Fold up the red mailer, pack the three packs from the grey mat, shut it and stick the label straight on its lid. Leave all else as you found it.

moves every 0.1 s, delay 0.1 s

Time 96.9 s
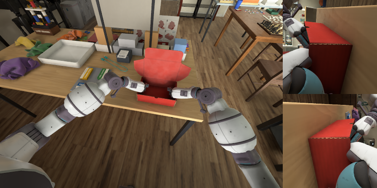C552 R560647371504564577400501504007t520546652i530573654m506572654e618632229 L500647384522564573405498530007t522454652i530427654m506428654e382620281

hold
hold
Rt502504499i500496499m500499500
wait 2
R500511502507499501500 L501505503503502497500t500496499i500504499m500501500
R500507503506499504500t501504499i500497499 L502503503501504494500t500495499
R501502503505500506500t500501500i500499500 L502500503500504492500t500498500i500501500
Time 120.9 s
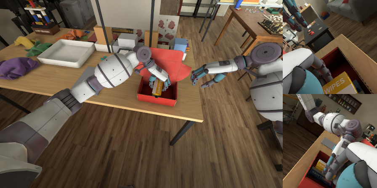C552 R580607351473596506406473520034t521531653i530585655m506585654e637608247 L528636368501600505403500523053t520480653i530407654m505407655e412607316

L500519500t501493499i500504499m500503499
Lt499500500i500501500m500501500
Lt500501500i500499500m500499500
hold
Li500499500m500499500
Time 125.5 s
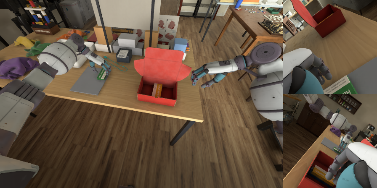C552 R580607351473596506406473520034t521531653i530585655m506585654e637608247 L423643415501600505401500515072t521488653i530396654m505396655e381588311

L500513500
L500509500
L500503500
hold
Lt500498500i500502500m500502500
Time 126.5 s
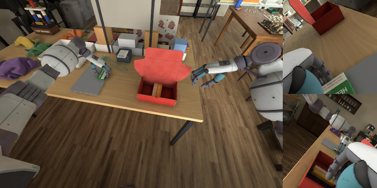C552 R580607351473596506406473520034t521531653i530585655m506585654e637608248 L423647415500600506401500515058t521483653i530404655m505405655e382589311

Lt501497499i500504499m500500499
Lt501491499i500508499m500503499
Lt501487499i500510499m500504499
hold
Lt501487498i500512498m500505499
Lt501487498m500506499
Li500512498
hold
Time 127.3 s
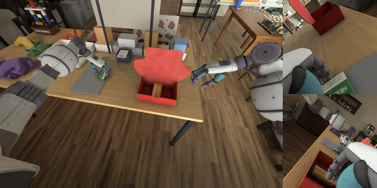C552 R580607351473596506406473520034t521531653i530585655m506585654e637608247 L423647415500600505401500515054t521479653i530405655m506406654e382589311

L499489500
L499468500
L501448500e489481502
L504440498e489479503
L515446491e490484501
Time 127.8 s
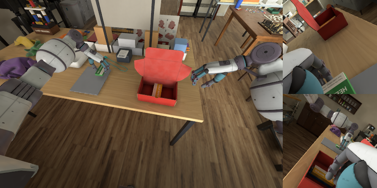C552 R580607351473596506406473520034t521531653i530585655m506585654e637608247 L423634414501600506401500515053t521479653i530407654m506406654e380586311

L531456483499501500500e492494498
L547471474e494502495
L557485469e498509493
L563494465500501499500e501513493
L565499464500502499500e506515496
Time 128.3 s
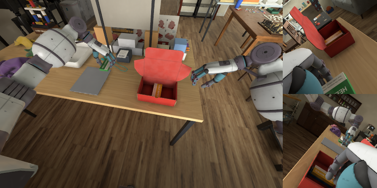C552 R580607351473596506406473520034t521531653i530585655m506585654e637608247 L443617404500600506401499516053t521480653i530407654m506406654e376583310

L564501464e509515499
L564500465499501499500e512515501
L564500465499501499500e515514503
L565500464499502499500
L564499464
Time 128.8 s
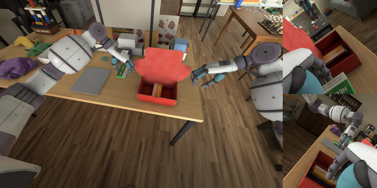C552 R580607351473596505406473520034t521531653i530585655m506585654e637608247 L474617386500600505402499518053t521480653i530407654m506406654e381590309

L564500464
L563501466500501499500
L561502469
L558506475500501499500
L553512482500501499500
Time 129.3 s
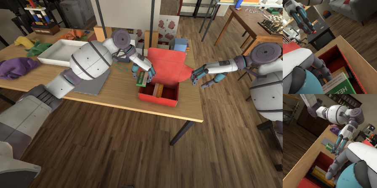C552 R580607351473596505406473520034t521531653i530585655m506585654e637608247 L506617370500600505402499520053t521480653i530407654m506407654e394597314

L548517489
L545521494
L534517497
L518509498
hold
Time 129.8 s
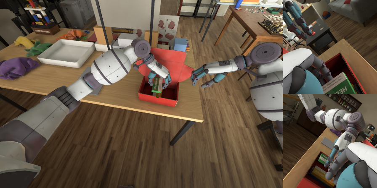C552 R580607351473596505406473520034t521531653i530585655m506585654e636608247 L527625366500600505402499521053t521480653i530407654m506407654e410603317

hold
hold
hold
hold
L507507506500503500500
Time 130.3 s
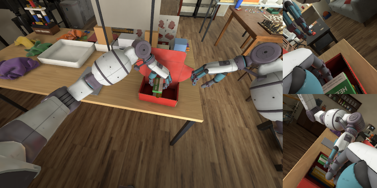C552 R580607351473596506406473520034t521531653i530585655m506585654e637608247 L528625366501600505402500521053t521480653i530407654m506407654e411604317

L512515511500506500500
L511528509500506500500
L505535504
L500533500e499509493
L499522500t500490499i499507499m500503500
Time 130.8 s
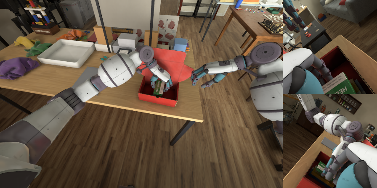C552 R580607351473596505406473520034t521531653i530585655m506585654e636608247 L531637368501600505404500527053t521480653i530407654m506407654e415606317

L499510500t500497500i500502500m500501500
Lt500501500i500499500m500500499
L501501500m500499500
Li500499500m500499500
Lt500501500i500499500m500499500
